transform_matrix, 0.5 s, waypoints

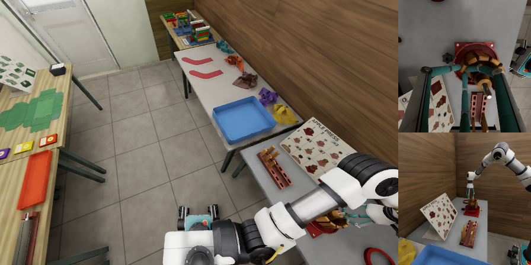R 110 -783 180, 0 0 -100, 16 99 0, 14, tips 0 -19 199, 9 6 198, -9 7 198. Base. Camera 115 -15 1047, 52 -1 -85, -3 -100 -1
matrix: -0.986 0.165 0.001 0.110 0.165 0.986 0.000 -0.783 -0.001 0.000 -1.000 0.180; gripper: 0.014; thumb: 0.000 -0.019 0.199; index: 0.009 0.006 0.198; middle: -0.009 0.007 0.198
base: 0.000 0.000 0.000

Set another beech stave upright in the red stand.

matrix: -1.000 0.018 -0.002 0.207 0.018 1.000 0.001 -0.760 0.002 0.001 -1.000 0.217; gripper: 0.028; thumb: 0.000 -0.020 0.199; index: 0.017 0.010 0.199; middle: -0.018 0.010 0.199
